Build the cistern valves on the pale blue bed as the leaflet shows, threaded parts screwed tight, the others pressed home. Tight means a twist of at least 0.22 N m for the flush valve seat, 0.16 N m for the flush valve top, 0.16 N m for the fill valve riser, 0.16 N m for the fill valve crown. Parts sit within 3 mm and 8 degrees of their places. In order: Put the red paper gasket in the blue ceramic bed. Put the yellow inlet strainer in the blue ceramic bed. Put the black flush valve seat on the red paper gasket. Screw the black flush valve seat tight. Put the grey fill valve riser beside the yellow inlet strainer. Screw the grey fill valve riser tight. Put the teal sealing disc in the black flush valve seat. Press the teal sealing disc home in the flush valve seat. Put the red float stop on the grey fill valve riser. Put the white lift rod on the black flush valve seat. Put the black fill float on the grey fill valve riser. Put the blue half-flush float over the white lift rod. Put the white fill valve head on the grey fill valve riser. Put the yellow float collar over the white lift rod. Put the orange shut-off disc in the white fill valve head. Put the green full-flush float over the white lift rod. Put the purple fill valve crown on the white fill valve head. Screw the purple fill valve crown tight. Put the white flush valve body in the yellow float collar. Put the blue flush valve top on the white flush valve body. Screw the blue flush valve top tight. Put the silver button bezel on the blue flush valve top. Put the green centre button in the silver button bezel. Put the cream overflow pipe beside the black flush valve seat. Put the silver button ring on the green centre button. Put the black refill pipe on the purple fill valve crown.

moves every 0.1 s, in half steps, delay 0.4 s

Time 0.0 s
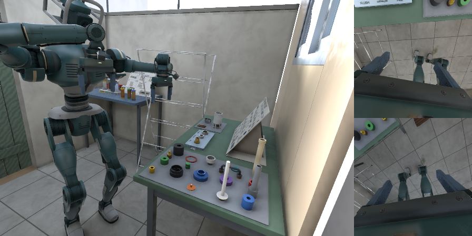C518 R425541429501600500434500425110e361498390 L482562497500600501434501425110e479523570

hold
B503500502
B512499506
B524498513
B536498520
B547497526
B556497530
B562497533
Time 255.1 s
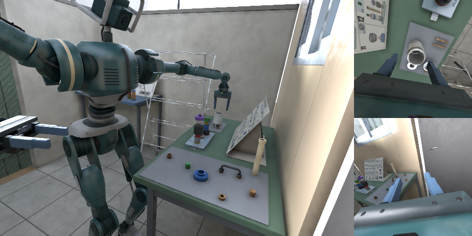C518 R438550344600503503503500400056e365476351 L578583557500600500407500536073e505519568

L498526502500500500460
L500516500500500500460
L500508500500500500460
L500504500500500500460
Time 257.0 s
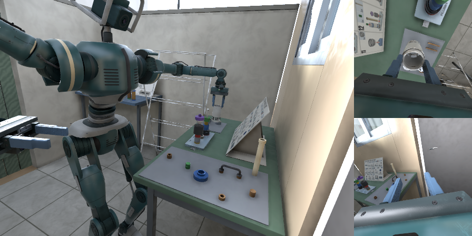C518 R438550344600503503503500400056e365476351 L570575551501600500407500536050e498522572

L455424431
L454436427
L459462432
L467488444
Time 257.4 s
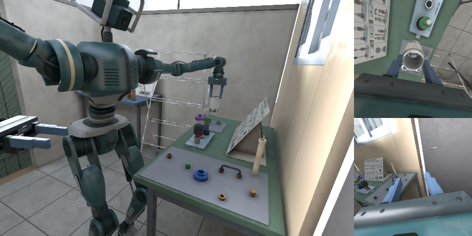C518 R438550344600503503503500400056e365476351 L563558538501600500406501535050e498521572

L480502467
L492506488
hold
hold
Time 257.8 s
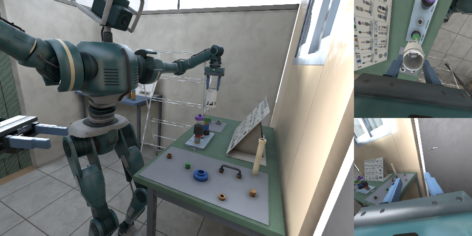C518 R438550344600503503503500400056e365476351 L554545523501600500406501535050e502519570

hold
L498506502
L497514504
L498530502
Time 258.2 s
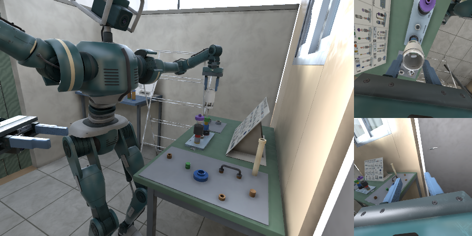C518 R438550344600503503503500400056e365476351 L551546519500600500407500535050e503518569

L498546500
L498562500
L500568502
L500570502e487510505
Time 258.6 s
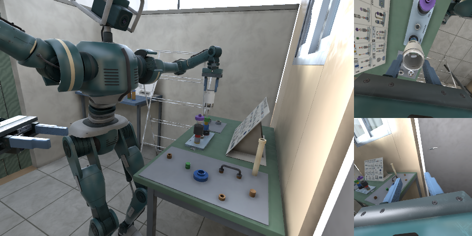C518 R438550344600503503503500400056e365476351 L551548520500600500406500535050e502519570

L500570500e491512502
L500568500500500500500
L500566500
L500556500
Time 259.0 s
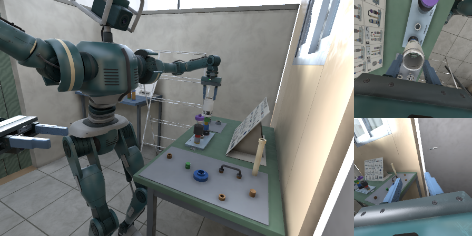C518 R438550344600503503503500400056e365476351 L551561520500600500407500536050e499520572

L500542500
L500524500
L500510500
hold
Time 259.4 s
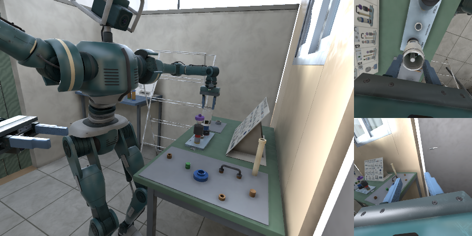C518 R438550344600503503503500400056e365476351 L550575520500600500407500536050e497521572

hold
hold
L502504500
L502508500
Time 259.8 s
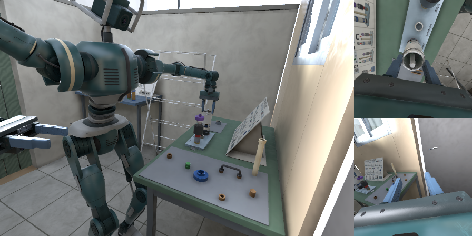C518 R438550344600503503503500400056e365476351 L551580520500600500407500536050e497521573

L502512500
L500512500
L500510500
L500508500
L500506500
hold
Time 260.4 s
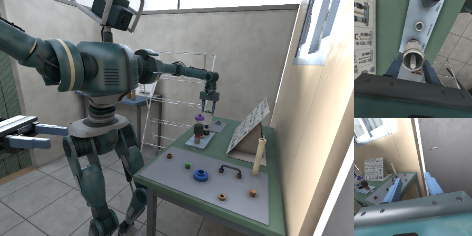C518 R438550344600503503503500400056e365476351 L551581520500600500407500536050e497521572

hold
hold
L500510500
L500520500
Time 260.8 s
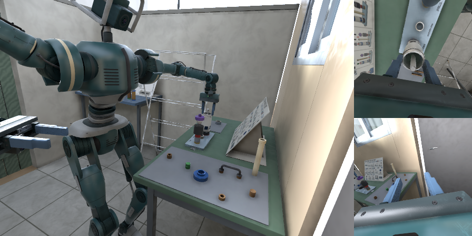C518 R438550344600503503503500400056e365476351 L551583520500600500407500536050e498521572

L500526500
L500534500
L500536502
hold
hold
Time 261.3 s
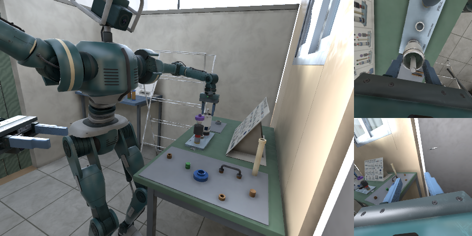C518 R438550344600503503503500400056e365476351 L551584520500600500407500536050e498521572

L500514502
L500502502
L500498502
L500494500
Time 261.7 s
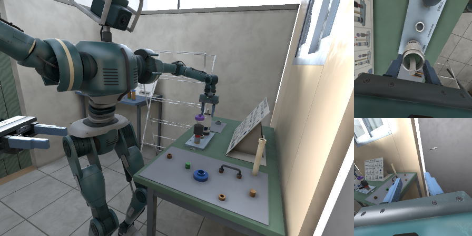C518 R438550344600503503503500400056e365476351 L551585520500600501406500535050e498520572

hold
hold
L500496500500500500515
L500498500
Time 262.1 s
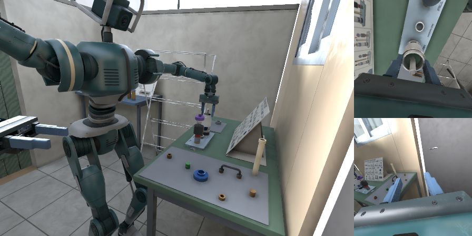C518 R438550344600503503503500400056e365476351 L551585520500600500407500536050e498521572

L500500502
hold
hold
L500500500
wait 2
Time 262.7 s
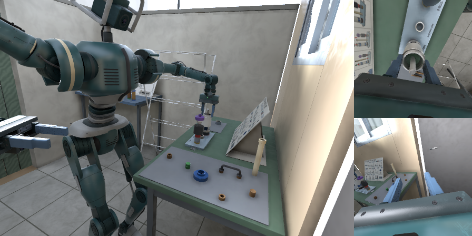C518 R438550344600503503503500400056e365476351 L551585520500600500407500536052e498521572

L498472500
L499446496
L495436476
L492442449500498500500
L486458419500496502500
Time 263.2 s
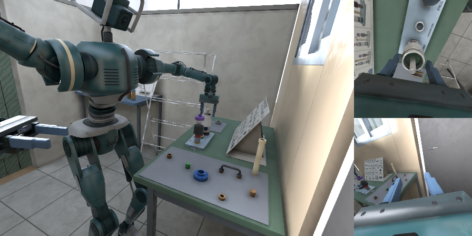C518 R438550344600503503503500400056e365476351 L551585520500600500407500536065e498521572

L482474400500496502515
L482484392500496502500
Re500500500 L483486388500494500500e572464438
L483490388500494500500
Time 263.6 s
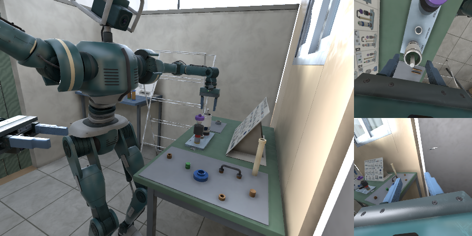C518 R438550344600503503503500400056e365476351 L550573515501600500406501535065e500520571

L483498388500496500500
L482518392500496502500
L483534396500494502500
L485546399e550488408
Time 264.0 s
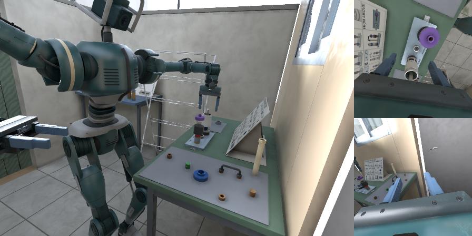C518 R438550344600503503503500400056e365476351 L547569493500600500405500532080e514514560

L486552401498496500500
L486554401498496500500
L486554401498494502500
L486556401
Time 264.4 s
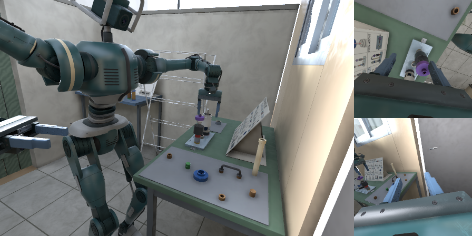C518 R438550344600503503503500400056e365476351 L543571470500600501404500528080e528508543

L486556401498496500500e516520393
L486556403498496500500
L486554403498496500500
L486554401500496500500
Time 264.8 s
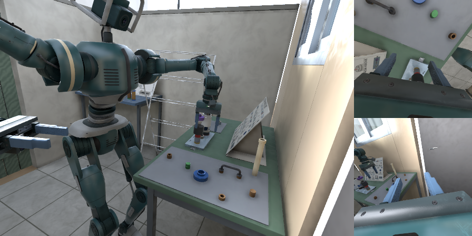C518 R438550344600503503503500400056e365476351 L540582449500600501403499525080e536509521

L488554403500494500500
L491546418
L494536440
L497520467498498498500
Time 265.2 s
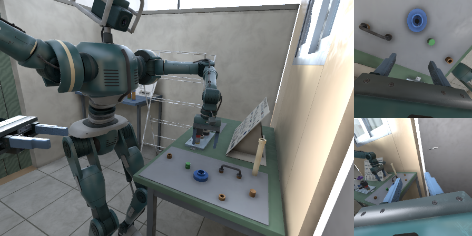C518 R438550344600503503503500400056e365476352 L537594429499600500402499522080e538514500

hold
L502500500498500500500
hold
hold
